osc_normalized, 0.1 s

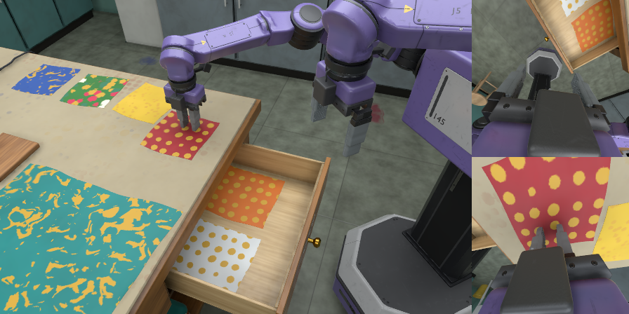R 659 -386 873, 0 0 -100, 67 -74 0, 26. L 478 -12 1072, 0 0 -100, 0 -100 0, 94. Camera 816 384 1510, -24 -66 -71, -92 39 -4

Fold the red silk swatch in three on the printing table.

[0.000, 0.000, 0.000, 0.000, 0.000, 0.000, 0.46, 0.000, 0.000, 0.000, 0.000, 0.000, 0.000, -1.00]
